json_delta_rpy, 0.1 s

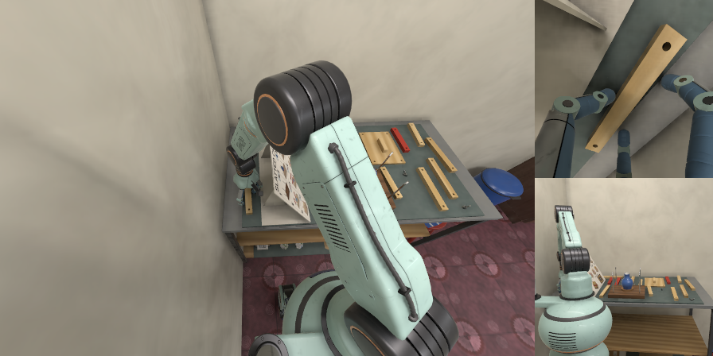R 427 266 35, 0 0 -100, -6 100 0, 75, tips 0 -21 147, 50 29 147, -50 29 146. Base. Camera 38 206 737, 54 -3 -84, -5 -100 0

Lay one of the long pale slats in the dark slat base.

{"arm": {"position": {"x": -0.5, "y": 0.3, "z": -1.6}}}
